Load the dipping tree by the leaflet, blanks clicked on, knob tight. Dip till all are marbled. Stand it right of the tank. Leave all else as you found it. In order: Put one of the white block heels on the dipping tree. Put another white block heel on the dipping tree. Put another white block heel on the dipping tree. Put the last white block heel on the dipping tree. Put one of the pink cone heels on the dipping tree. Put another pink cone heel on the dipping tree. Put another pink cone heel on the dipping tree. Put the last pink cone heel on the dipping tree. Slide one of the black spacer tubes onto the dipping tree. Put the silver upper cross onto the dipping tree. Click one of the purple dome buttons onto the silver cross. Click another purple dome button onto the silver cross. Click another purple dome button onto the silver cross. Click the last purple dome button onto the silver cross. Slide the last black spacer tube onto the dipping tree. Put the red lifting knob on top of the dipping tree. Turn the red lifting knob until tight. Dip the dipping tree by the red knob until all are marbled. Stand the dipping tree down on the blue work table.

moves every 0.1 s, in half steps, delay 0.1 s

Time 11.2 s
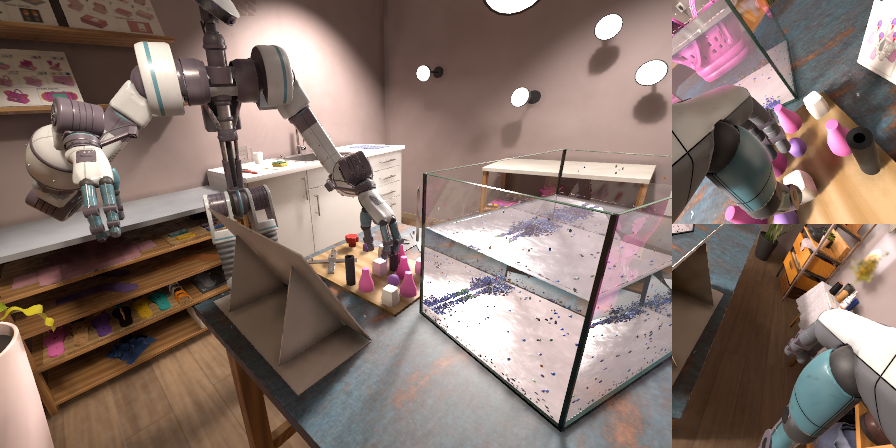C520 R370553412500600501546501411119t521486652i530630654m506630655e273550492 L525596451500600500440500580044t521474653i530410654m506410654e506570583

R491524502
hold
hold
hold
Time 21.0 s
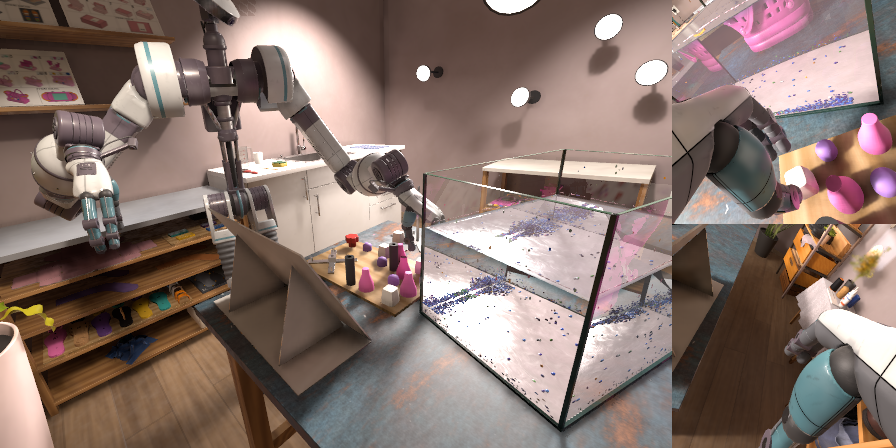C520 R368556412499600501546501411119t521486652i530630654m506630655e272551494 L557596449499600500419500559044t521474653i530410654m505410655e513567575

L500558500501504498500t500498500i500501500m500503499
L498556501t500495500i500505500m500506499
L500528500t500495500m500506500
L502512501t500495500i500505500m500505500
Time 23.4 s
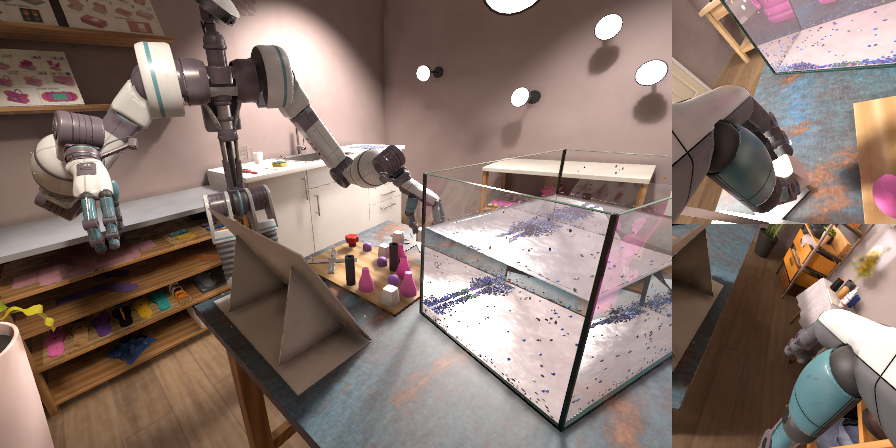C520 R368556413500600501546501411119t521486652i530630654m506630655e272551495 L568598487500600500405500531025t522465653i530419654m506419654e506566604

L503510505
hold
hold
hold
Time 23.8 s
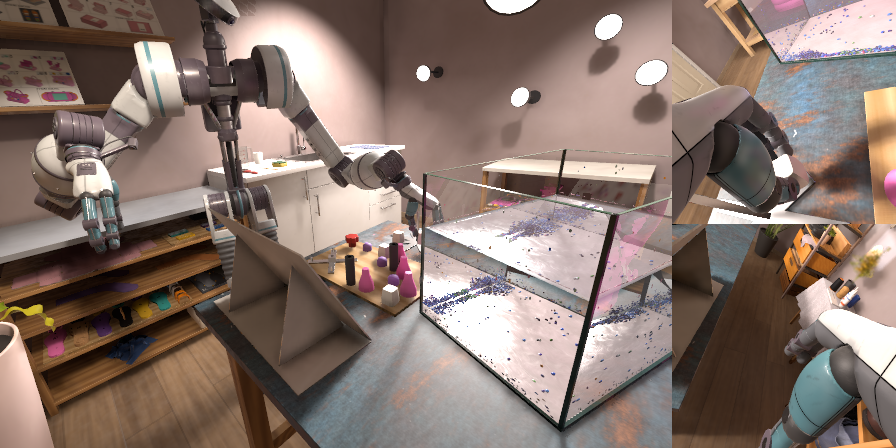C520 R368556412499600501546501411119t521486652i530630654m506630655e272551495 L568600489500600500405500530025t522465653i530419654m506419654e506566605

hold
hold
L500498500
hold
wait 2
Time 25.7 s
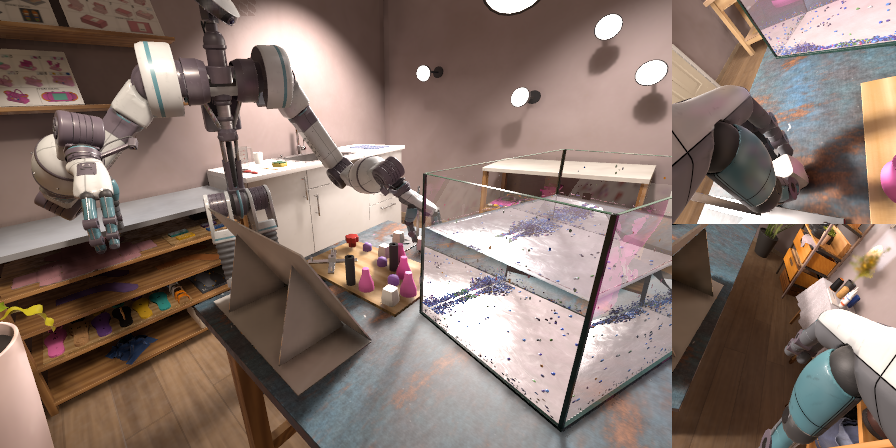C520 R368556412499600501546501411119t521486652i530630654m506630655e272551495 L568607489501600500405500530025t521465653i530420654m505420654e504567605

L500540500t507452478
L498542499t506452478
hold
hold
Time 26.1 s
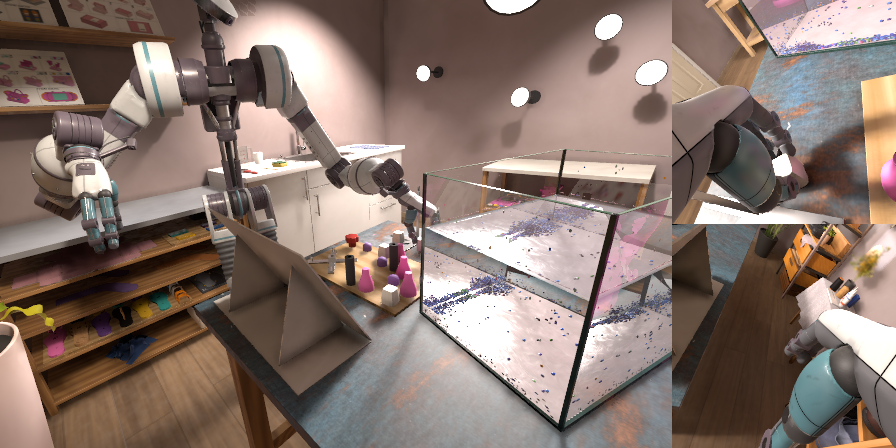C520 R368556413500600501546501411119t521486652i530630654m506630655e272551495 L567607489501600500404501529024t521464653i534421654m505420654e503567605

hold
L499510498t506455480i495529488m502516494
L499484498t505461484i495525490m502514495e509494505
L499480498t504465487i495523492m501514495e509494505
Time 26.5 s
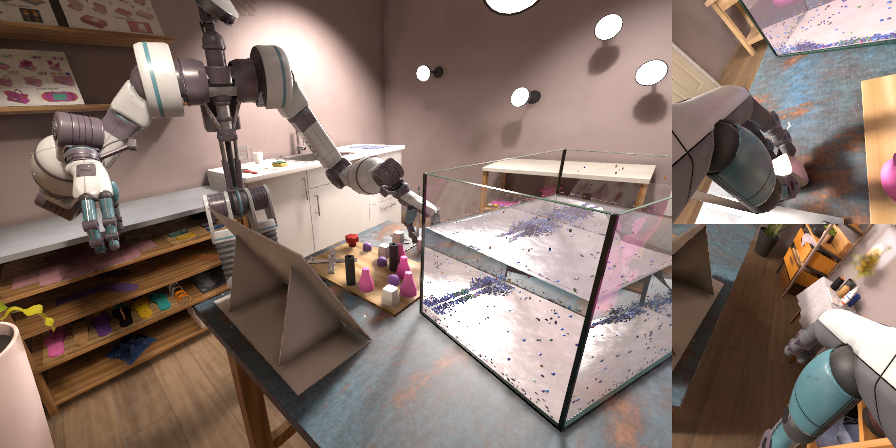C520 R368557413499600501546501411119t521486652i530630654m506630655e272551495 L567607489500600501404500530024t521464653i533420654m506419654e504567605

Lt504467488i496521492m500512495e506494502
Lt504469489i498520493
R496500501 Lt504471490i498519494m501511496
L500496500500500500500t504472490i499518494
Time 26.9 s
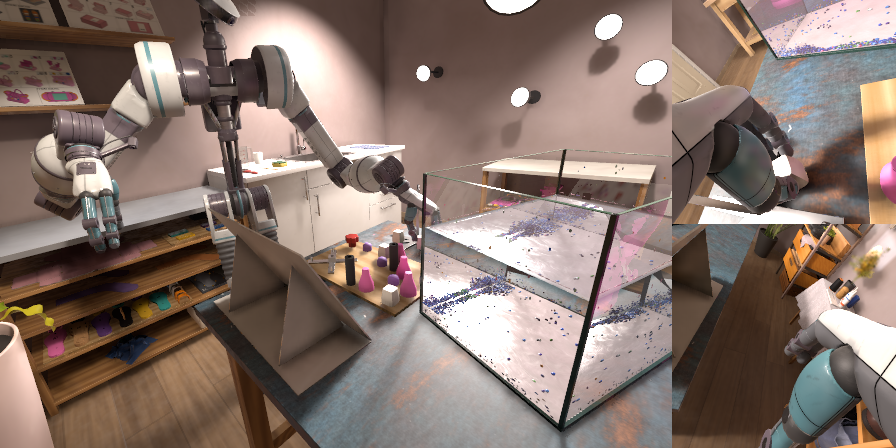C520 R368556412500600501546501411119t521486652i530630654m506630655e272551494 L567605489500600500405500530025t520465653i531420654m505419655e504566606

L502498501t504472491m501510496
L502502501t505463486i499524492m501514495
L499510502t507453479i498531488m502517493
L498520501t507452478i498531487m502517493
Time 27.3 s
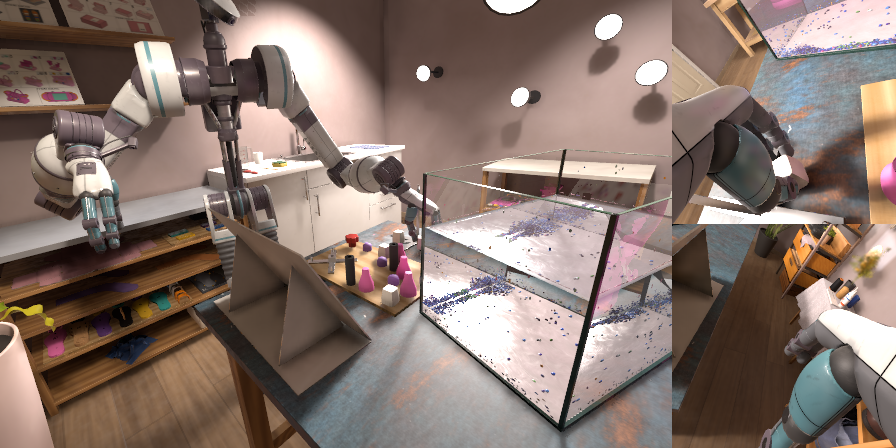C520 R368556412499600501546501411119t521486652i530630654m506630655e272550494 L568606489500600500405501530024t521465653i532420655m505420655e504567606

L498526501t507451477i497532486m502519492
L499530502
L500540500i492529487
L501546502
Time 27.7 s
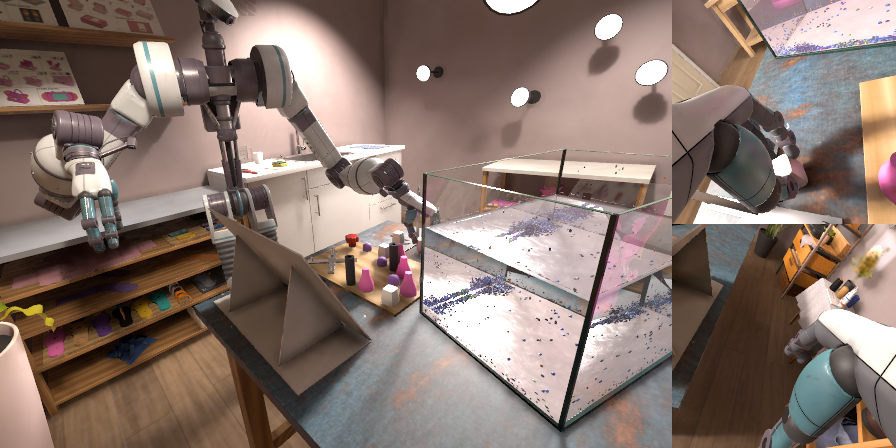C520 R367556413500600501546501411119t521486652i530630654m506630655e272550495 L567607489501600499405501530021t521464653i539426653m506419654e503567605

L501548502
hold
hold
hold
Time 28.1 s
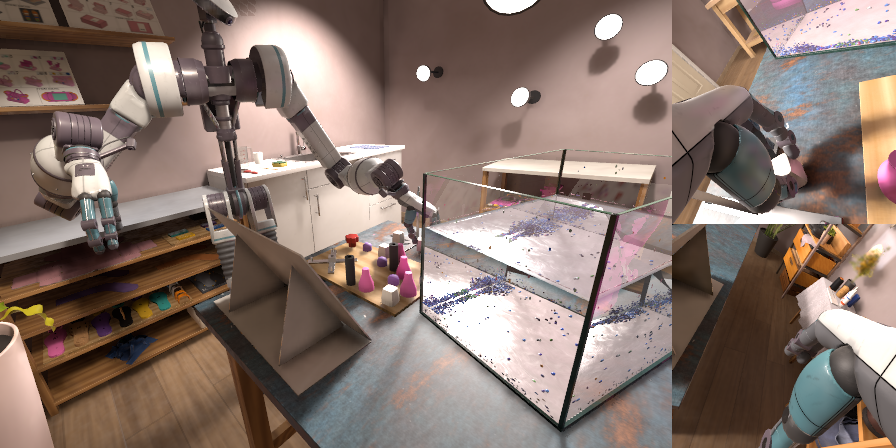C520 R367557413500600501546501411119t521486652i530630654m506630655e272551495 L567607489502600499405502530020t520463652i539426653m505419654e503567605

L503514503t507455480i491524490m501519493
L503486503t506460484i491520492m501517494
L504482501t505465487i491519493m501517495
Lt505468488i493518493m502516495e510494503
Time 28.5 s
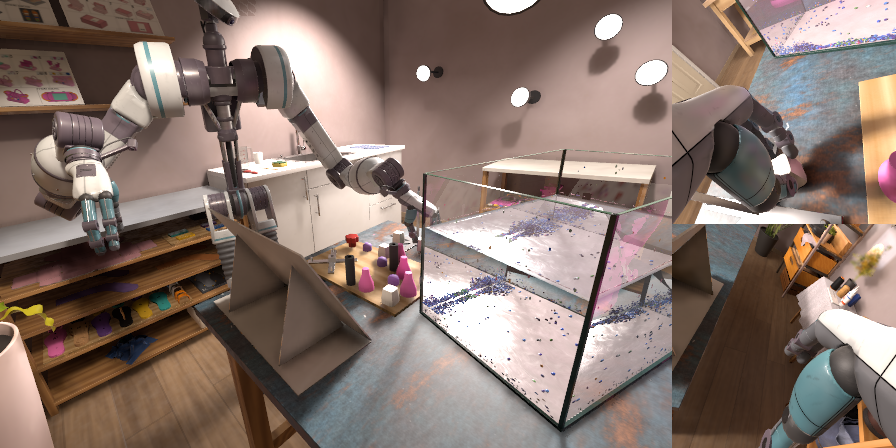C520 R369556412499600501546501411119t521486652i530630654m506630655e272551494 L568606489501600500405500530022t518463653i534424654m504418655e504567605

L495488503t507469489i495517493m502515495
Lt508471490i497516494
Lm501514495
L500500500t508472491i498515495
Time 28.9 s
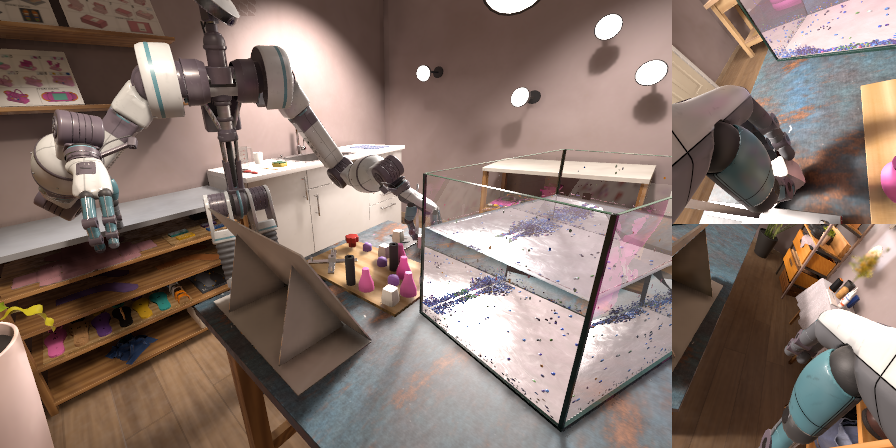C520 R368556412500600500546501411119t521486652i530630654m506630655e272551494 L567604489501600500405501530022t517464653i532424654m505418655e505566606

L500504500t509463486i497521492m501517494
L500514500t511453478i497528487m502521491
L498524501t511452477
L497530503t512451477i498530486m502522491
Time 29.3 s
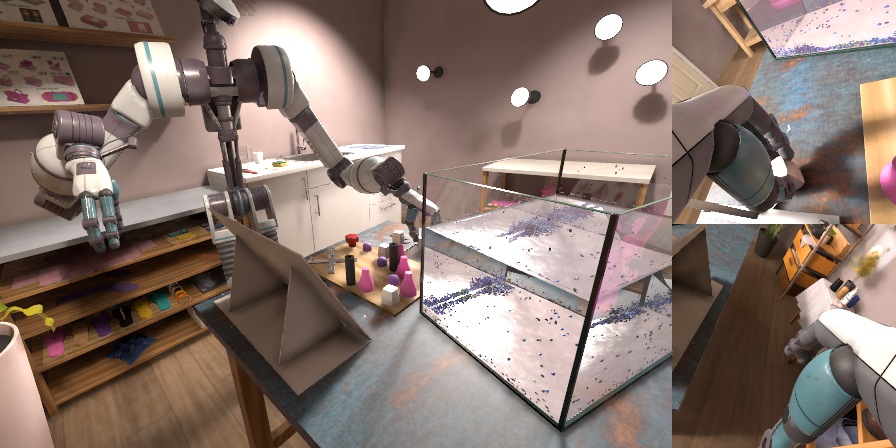C520 R368556412500600501546501411119t521486652i530630654m506630655e272551494 L568607488501600500405501531022t515463652i529424654m505418655e504567606

L497534503i500531486
L497546503
L501554502t512454478i496514493
hold
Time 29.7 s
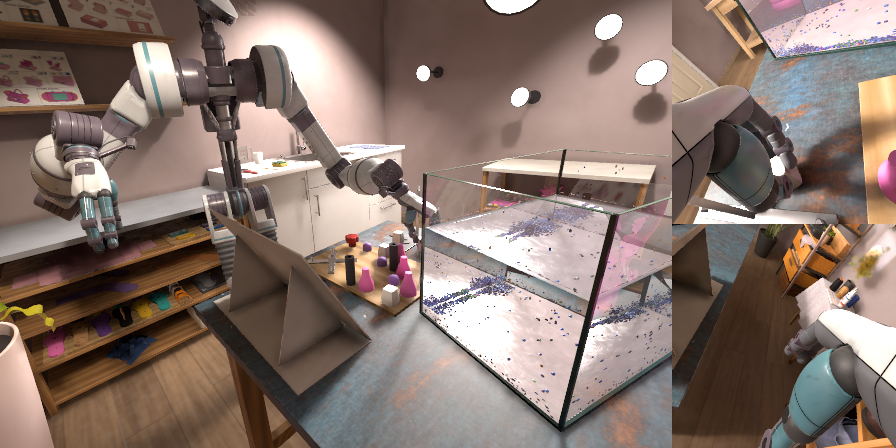C520 R367556413500600501546501411119t521486652i530630654m506630655e272551495 L567607488502600499405502530013t513461651i531438649m504416655e503567605

hold
hold
hold
L505516514t518455481i503513494m503524491
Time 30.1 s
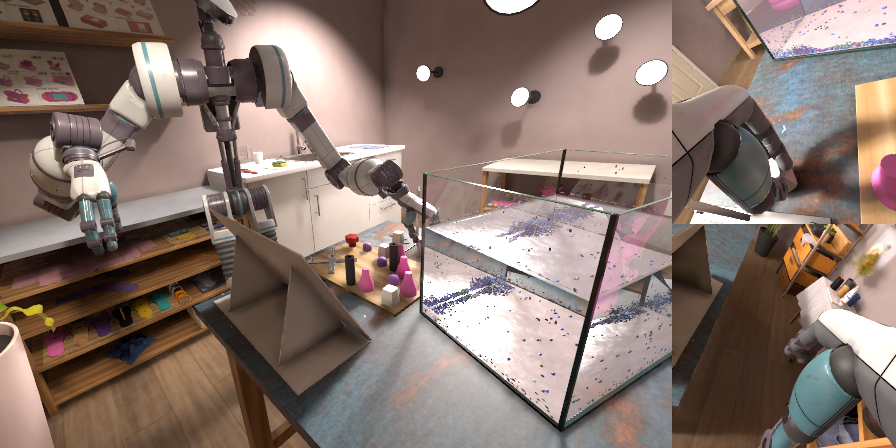C520 R367557412500600501546501411119t521486652i530630654m506630655e272551495 L567607487502600499405502530014t508461651i526438649m504416656e503568604

L505486514t516461485i503509496m502522492
L506482510t515466488i502507497m502521493
L505484505t511470489i499500500m501522492
L497490503t508475491i500495503m501523492
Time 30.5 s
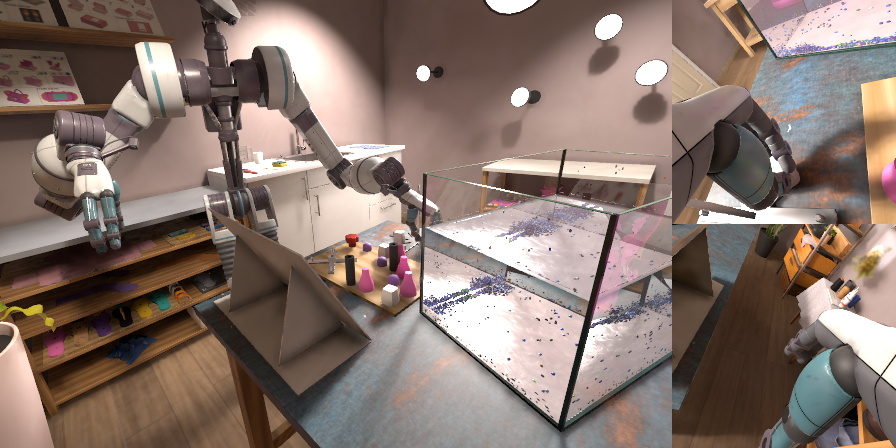C520 R369556412499600501546501411119t521486652i530630654m506630655e272551494 L568605489501600500405501530009t516457651i530443647m506412658e504567606

Lt506477492e506494502
Lt505479492i500495502
Lt505480493m501525490
Lt504481493
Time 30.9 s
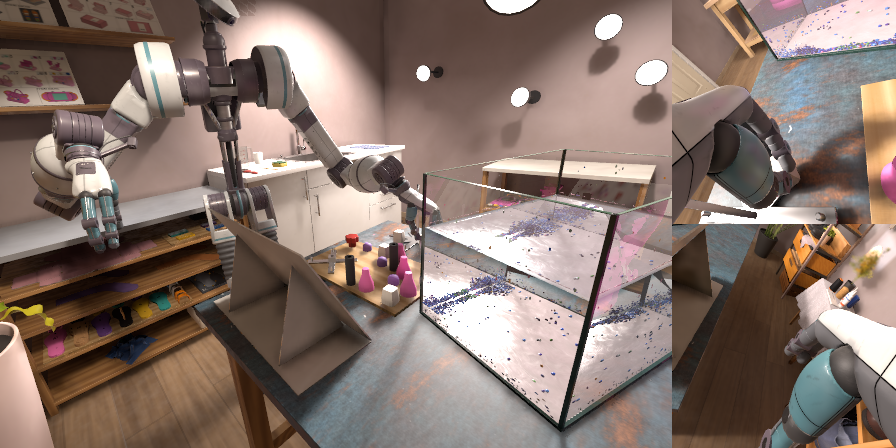C520 R368556412500600501546501411119t521486652i530630654m506630655e272551494 L568605489501600500405501530010t516456651i529441648m505411658e504567606

Li500495502
L499500502t502488496i500497502m501517495
L504504499t501497499i500500501m501504499
L509508498t501500500i500501500m500499500
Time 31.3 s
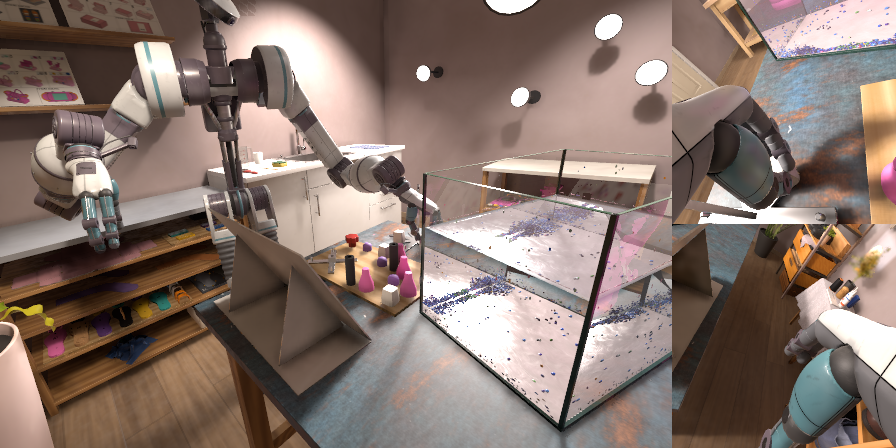C520 R368556412500600501546501411119t521486652i530630654m506630655e272551494 L568605488500600500405501530011t516457651i529440649m504411658e505567606

Lt501500500i500500499
Li500499499m500499500
Lt500500499i500498500m500498500
Lt499503500i500495501m500496500
Lt502510500i500483504m501496498
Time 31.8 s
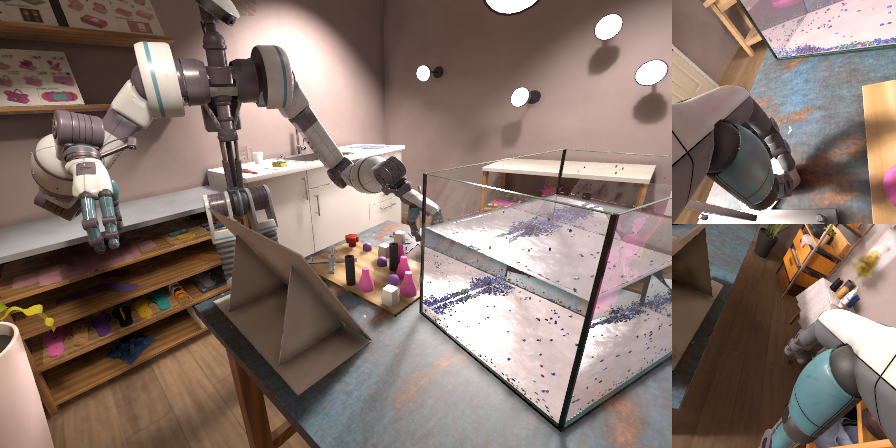C520 R368556412500600501546501411119t521486652i530630654m506630655e272551494 L569606488500600500405500530014t516459651i529440648m505409658e505567605

L498492499t504515501i500472506m501497497
L486460498500496500500t504514501i501465505m501496497
L467436491500492500500t503512501m500494498
L434444482500486500500i500491501m500496500
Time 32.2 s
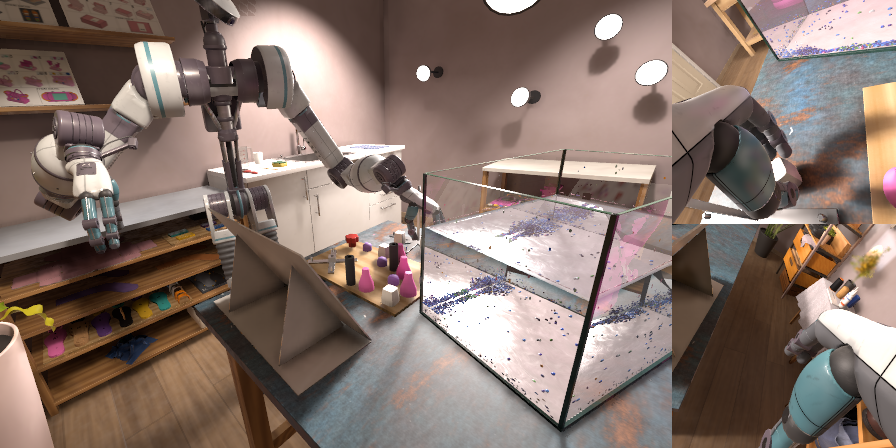C520 R368556412499600501546501411119t521486652i530630654m506630655e272551494 L567600488501600500404501528048t520474652i530407654m506404655e505567603

L407466475502482501500i500501501m500499500e468528458
L394486471502480501500m500502500e457534453
L394498469499480502500i500502500m500503500e449536451
L398518472501480502500e440536453
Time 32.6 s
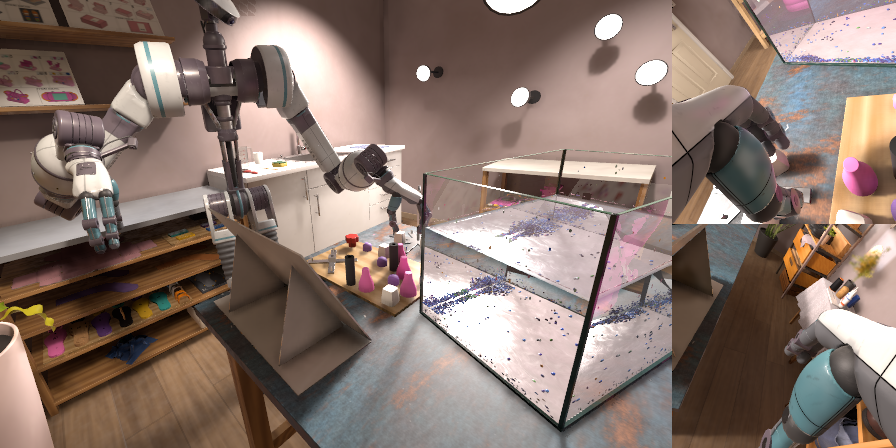C520 R368556412499600501546501411119t521486652i530630654m506630655e272551494 L548593483501600499401501515056t521479653i530404655m505403655e496574595

L413522476502482501500e445530458
L450516484500490500500e468516475
L483508495
hold
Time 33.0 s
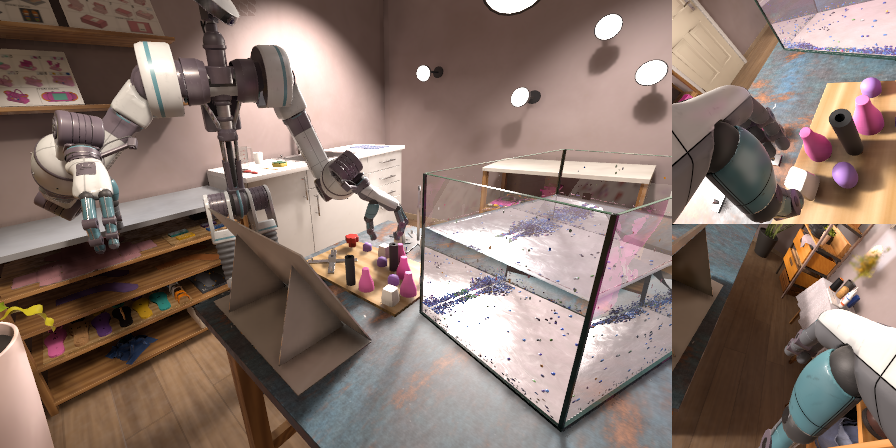C520 R368556412499600501546501411119t521486652i530630654m506630655e272551494 L534597479501600499400501505055t521480653i530405655m505404655e488578589

hold
hold
L500532500501500502500
L502560501t500499500i500502500m500502500
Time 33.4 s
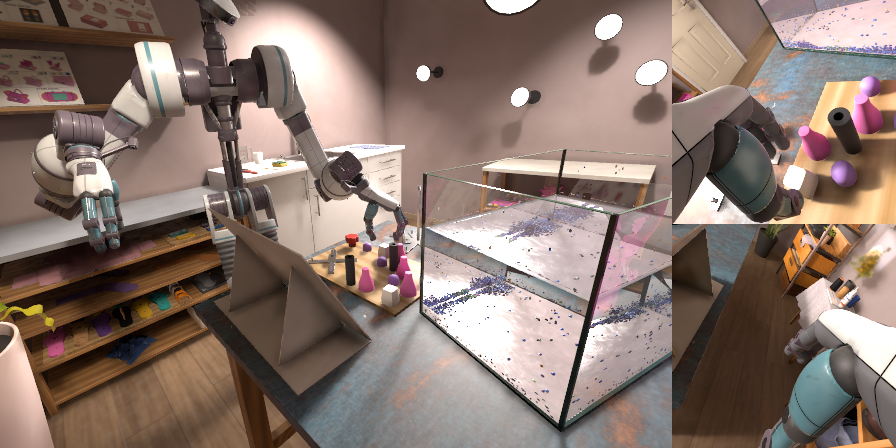C520 R368556412499600501546501411119t521486652i530630654m506630655e272551494 L534597479500600499400501505055t521480653i530405655m505404655e488578590

L501556502502500501500t500496500i500505500m500506500
L500530500i500505500
Lt500496500i500505500m500506500
L498504499t500496500i500505500m500506500
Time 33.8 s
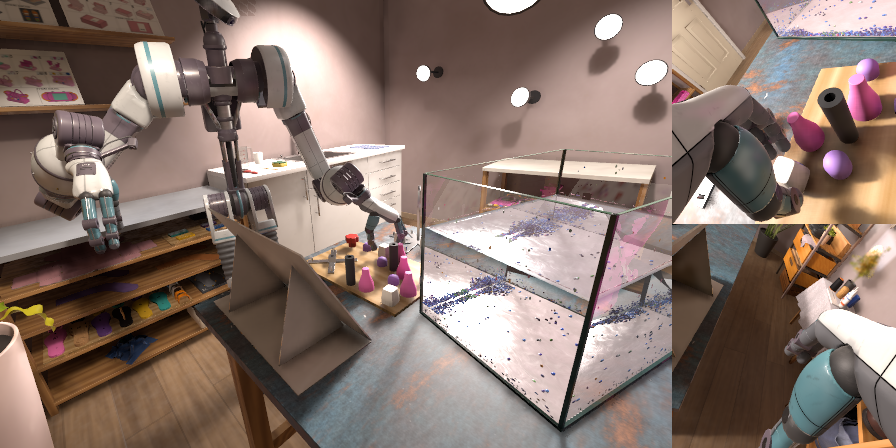C520 R368556412499600501546501411119t521486652i530630654m506630655e272551494 L534607479500600501400500505046t521476653i530410655m505410655e486579591

Li500505500m500506500
Lt500496500i500505500m500506500
Lt500496500i500505500m500506500
Lt500496500i500505500m500506500
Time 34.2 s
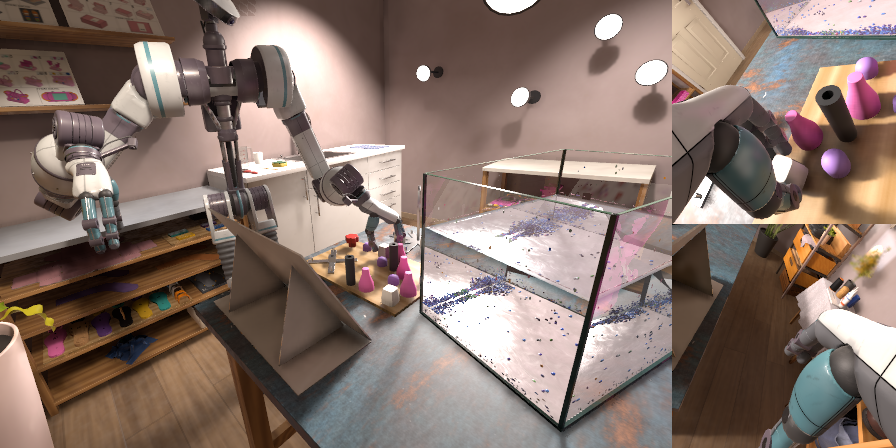C520 R368556412499600501546501411119t521486652i530630654m506630655e272551494 L534607479500600500400500505036t521473653i530416655m506417655e486579591

Lt500501500i500501500m500506500
Lm500503500
Lt501493499i500505499m500502499
Lt501485498i500509498m501502498
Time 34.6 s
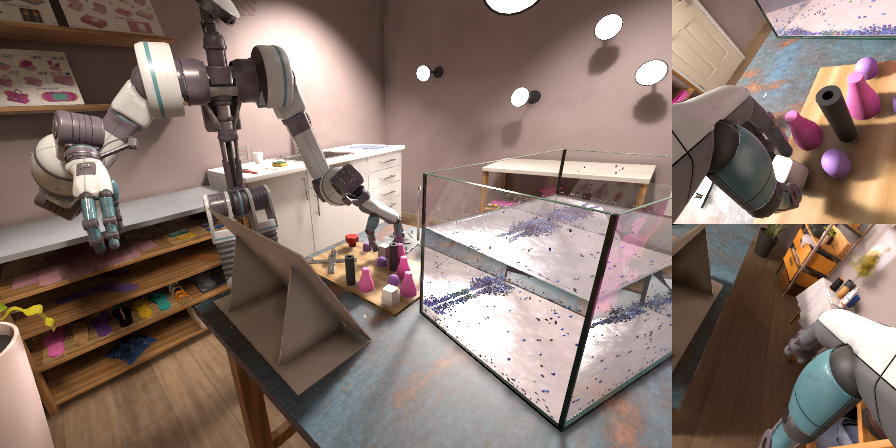C520 R368556412499600501546501411119t521486652i530630654m506630655e272551494 L534607479500600500400500505034t521474653i530417655m505422655e486579591

Lt501490499i500506499m500501499
Lt500490498i500506498m500503498
Lt501489498i499507498m500504498
L501494502t501488497i499508497
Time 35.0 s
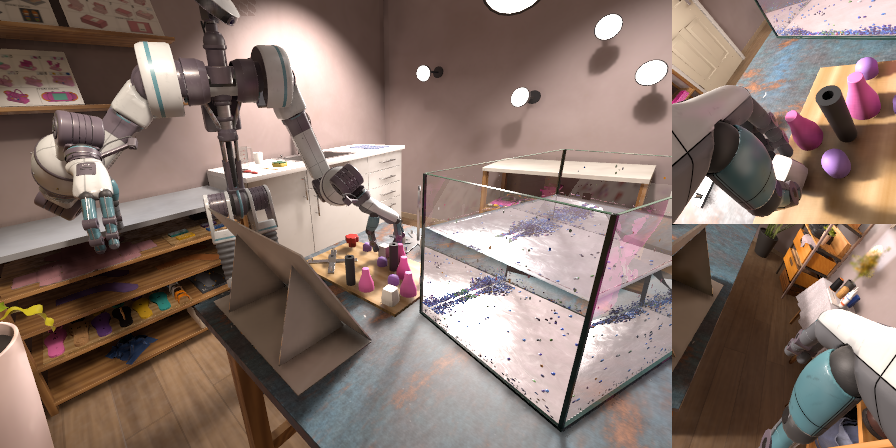C520 R368556412499600501546501411119t521486652i530630654m506630655e272551494 L534607479500600500400500505030t521471653i530419655m505421654e486579591

L504462516500502500500t501486497i499509498m501505499e520492512
L507428533500506500500e530484525
L514428562500512500500t501485497i500510498m501506498e529476560
L517446588500516500500t501483497i500511497m500507498e522466593
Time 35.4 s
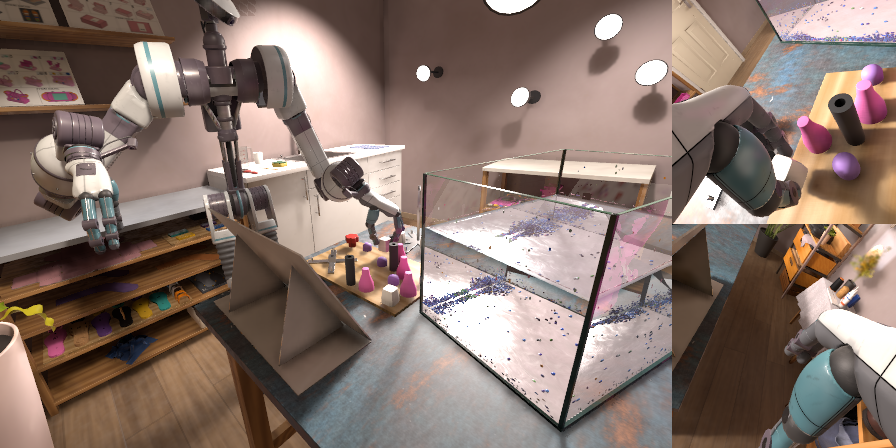C520 R368556412500600501546501411119t521486652i530630654m506630655e272551494 L535597483500600500400500508030t521470653i530419655m506421655e490576597

L520466603500518500500t501482496i500512497e517458619
L523472606500518500500e513448626
L527480605501520502500m501507497
L534482603500522500500
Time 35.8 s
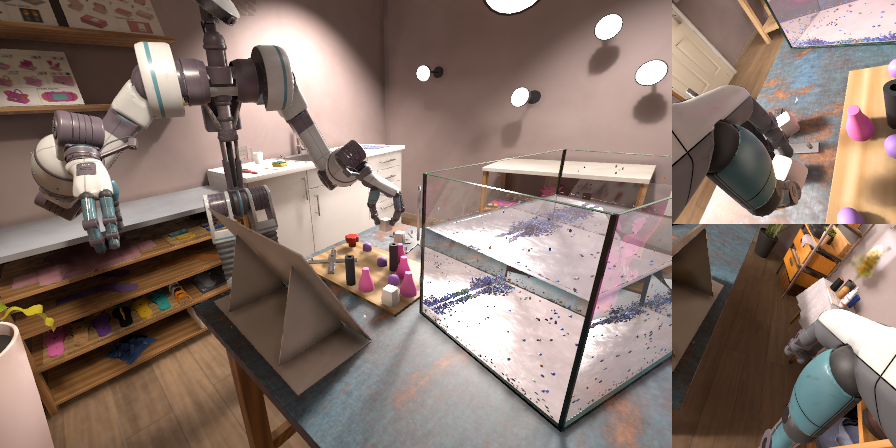C520 R368556412500600501546501411119t521486652i530630654m506630655e272551495 L539590505500600500402500522029t521470653i530420655m505421655e493565624

L543490599500526500500
L553494593500528500500
L567502572500532500500
L579512546500534500500e533418567
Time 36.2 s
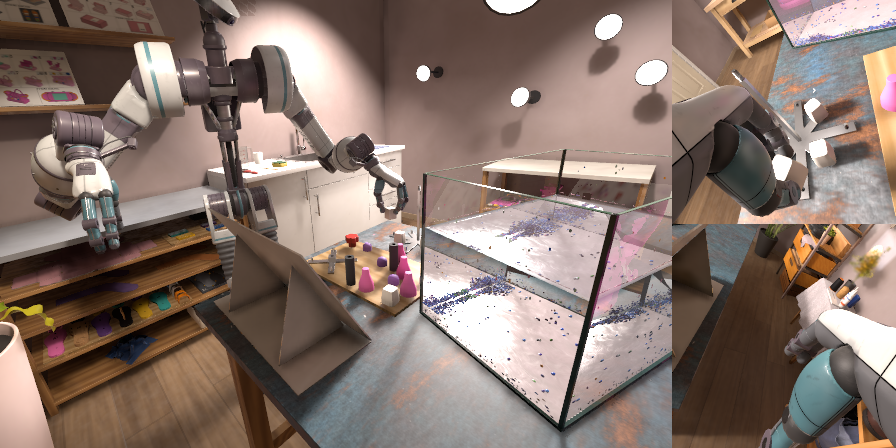C520 R368556412500600501546501411119t521486652i530630654m506630655e272551495 L549588525499600500409499541029t521470653i531420655m506421655e494548648

L584530513500536500500
L578546488500534500500
L554556484500522500500
L526554488498510499500
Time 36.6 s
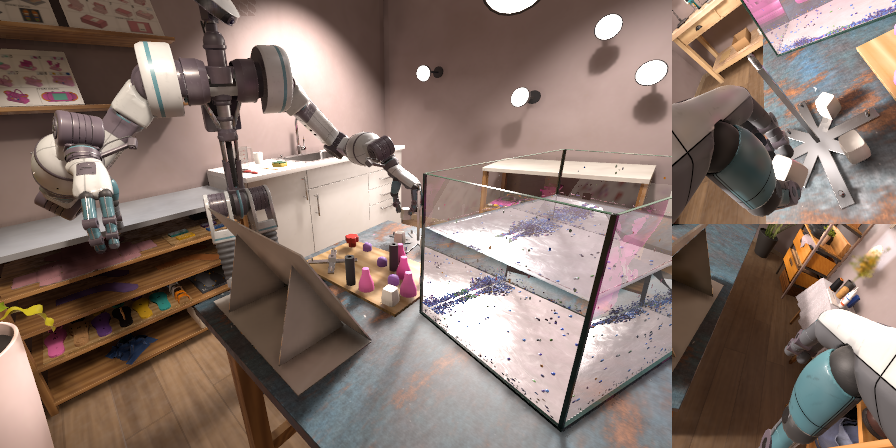C520 R368556412499600501546501411119t521486652i530630654m506630655e272551495 L566595527499600501422499562029t521470653i531420655m506421655e505537650

L504536495
hold
L498502499
hold
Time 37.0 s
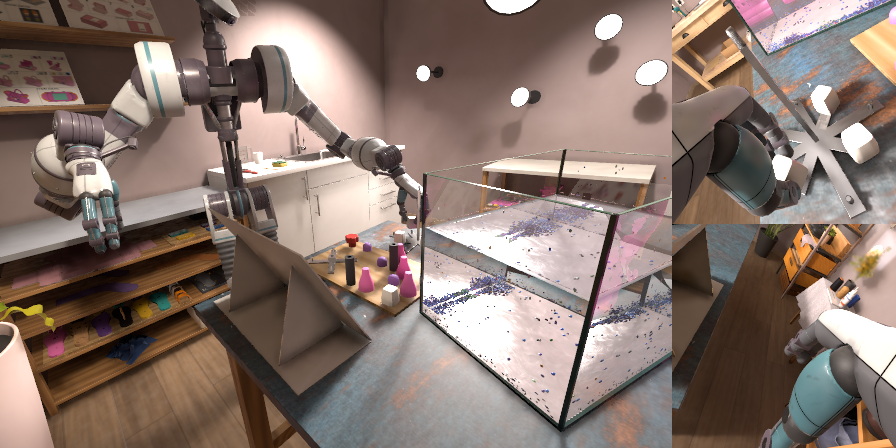C520 R368556412499600501546501411119t521486652i530630654m506630655e272551495 L567601526499600500423499564029t521470653i531420655m506421655e504539650

hold
hold
L496508499
L496514499
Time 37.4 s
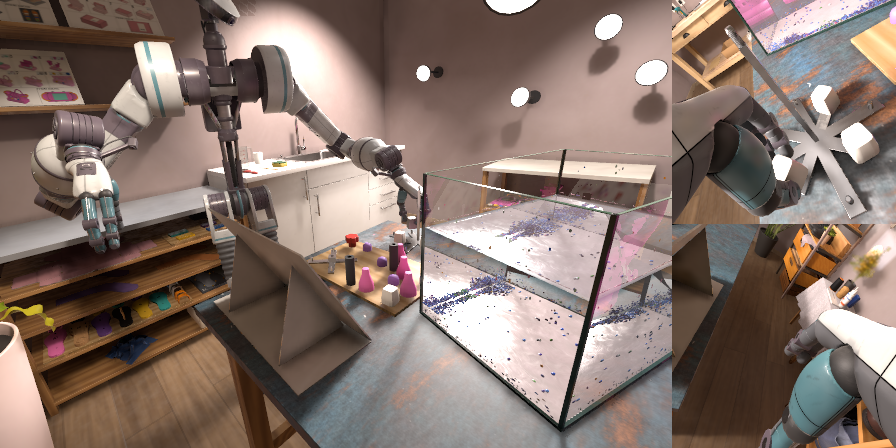C520 R368556412499600501546501411119t521486652i530630654m506630655e272551495 L568601526499600500423499564029t521470653i531420655m506421655e504539649

L501518498t502482496
L505514497
L504514499
L499514502
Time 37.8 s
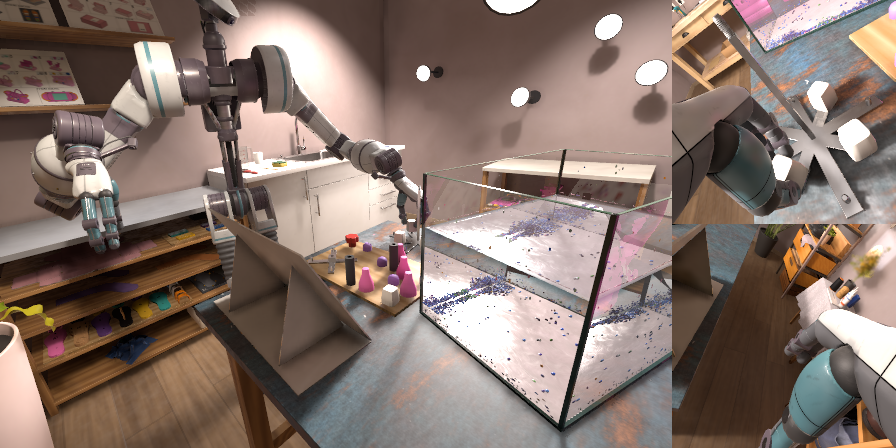C520 R368556412499600501546501411119t521486652i530630654m506630655e272551494 L568604526499600500423499564029t521470653i531420655m506422655e504540649

hold
hold
hold
hold
